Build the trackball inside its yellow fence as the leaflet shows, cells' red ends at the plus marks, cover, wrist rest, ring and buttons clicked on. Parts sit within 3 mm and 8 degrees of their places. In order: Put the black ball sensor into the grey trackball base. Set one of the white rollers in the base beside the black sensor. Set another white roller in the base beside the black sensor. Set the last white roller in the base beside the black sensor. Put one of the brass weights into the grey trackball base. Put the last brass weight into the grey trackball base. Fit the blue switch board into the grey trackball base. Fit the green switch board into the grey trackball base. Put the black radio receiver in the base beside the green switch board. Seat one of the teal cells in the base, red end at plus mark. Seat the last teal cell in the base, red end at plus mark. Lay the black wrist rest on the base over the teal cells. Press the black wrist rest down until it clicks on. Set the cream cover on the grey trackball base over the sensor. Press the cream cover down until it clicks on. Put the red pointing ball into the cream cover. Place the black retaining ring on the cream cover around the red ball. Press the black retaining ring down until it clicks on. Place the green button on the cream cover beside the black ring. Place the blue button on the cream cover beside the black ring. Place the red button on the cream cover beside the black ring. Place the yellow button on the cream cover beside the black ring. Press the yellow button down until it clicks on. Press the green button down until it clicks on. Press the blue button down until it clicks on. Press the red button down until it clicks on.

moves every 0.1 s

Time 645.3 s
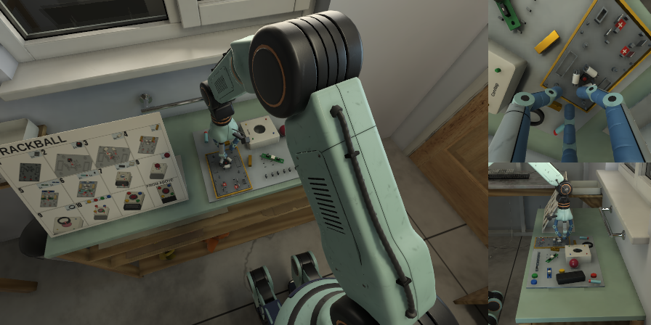C557 R486658370501600500405501468026t500479647i518511647m482510647e521540313 E483557

R497502519500554500500
R497503519501555500500
R497502519501555500500
R497503519501554500500
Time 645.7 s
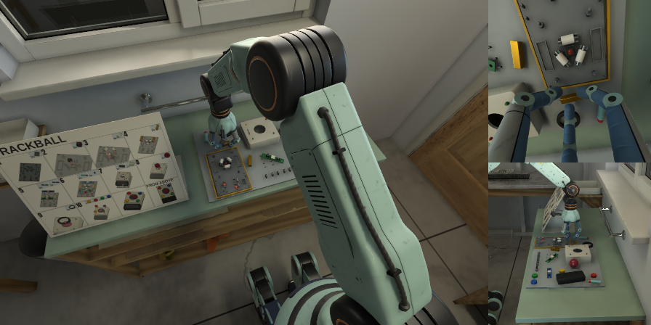C557 R484659378500600500413500549026t500479647i518511647m482510647e520546317 E483557

R498504518501552500500
R498504516500547500500
R498505512500536500500
R499506508500523500500
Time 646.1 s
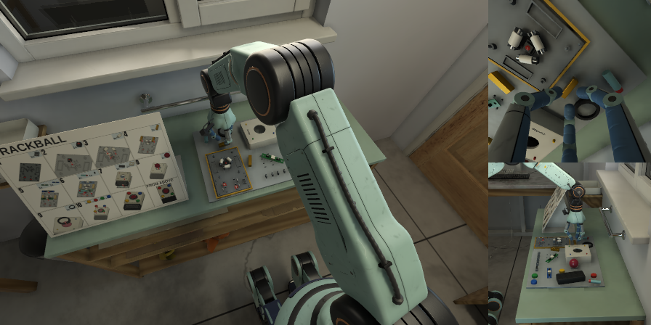C557 R483661384500600500457500590026t500479647i518511647m482510647e519552321 E483557

R500505504500511500500
R500503501
hold
hold
hold
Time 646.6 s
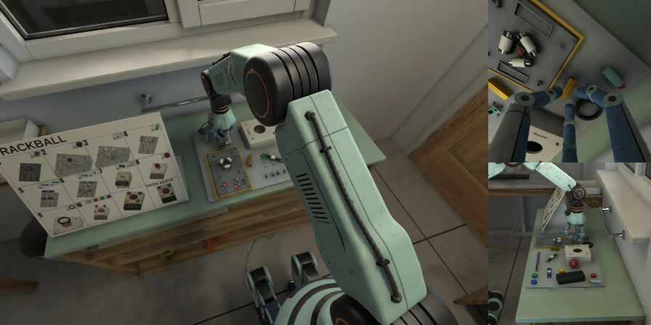C557 R483663385500600500462500593026t500479647i518511647m482510647e519554321 E483557

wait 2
R500502499
R499504498500499500500
R499507499
R500508500
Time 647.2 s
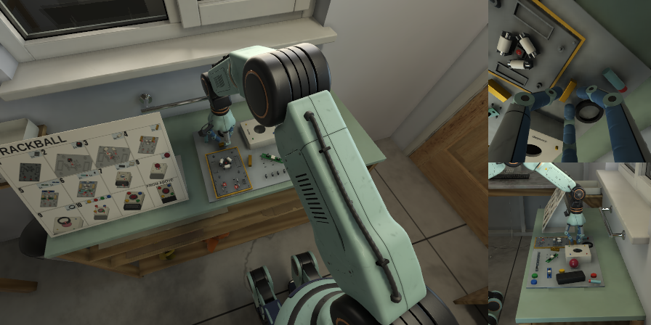C557 R483664384500600500461500592026t500479647i518511647m482510647e519554322 E483557

R500507500
R500505500
R500503500
hold
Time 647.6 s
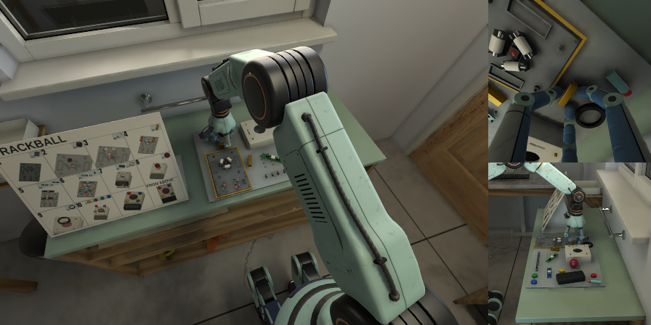C557 R483667385500600500461500592026t500479647i518511647m482510647e518556322 E483557

hold
Rt500505500i496497500m505497500
hold
Rt500505500i496497500m505497500
Rt500501500i496497500m506497500
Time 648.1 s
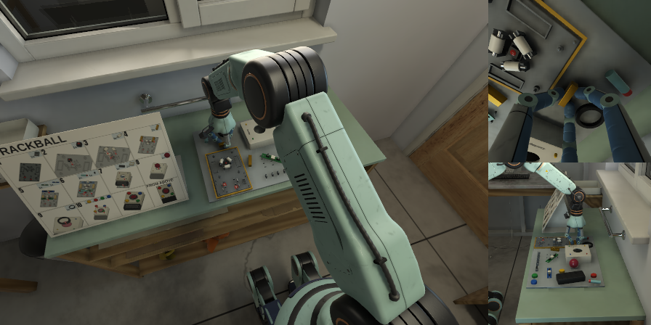C557 R483667385500600500461500592018t500482647i515509647m486508647e518556322 E483557

Ri495497500m501499500
Rt500500499m500500499
Ri494497499m499500499
Rt500503499i498498499m503498499
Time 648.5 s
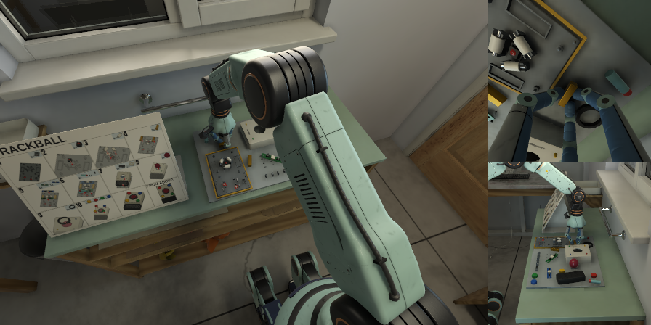C557 R483667385500600500461500592015t500481647i511507647m487508647e518556322 E483557

Rt500507498i495496497m508495497
hold
Ri496496497m505496497
Rm502496499
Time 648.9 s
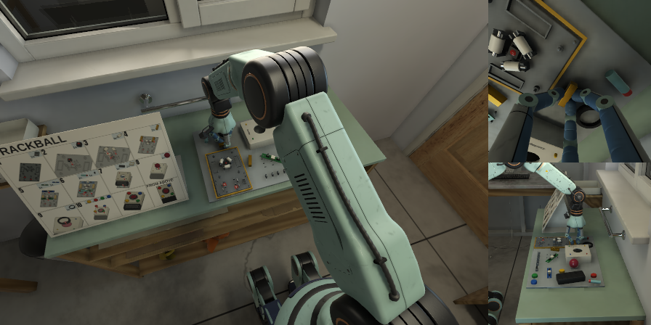C557 R483667385500600500461500592010t500483647i509507646m492507646e518556322 E483557

Ri498495498m501496499
Rm500496499
hold
R500499500
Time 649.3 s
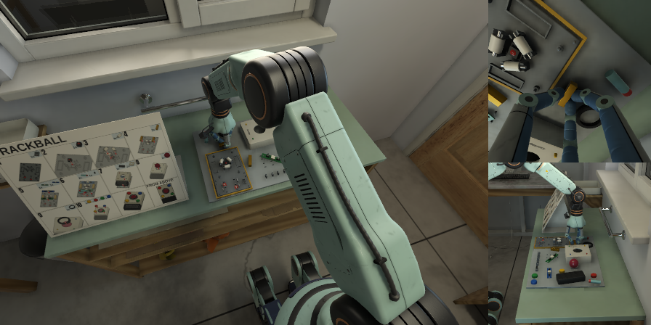C557 R483667385500600500461500592010t500482647i509506646m492507646e518556322 E483557

R500494500
R500489499500501500500t500506497i500495499m500496499
R499487496500506500500
R498487492501514500500
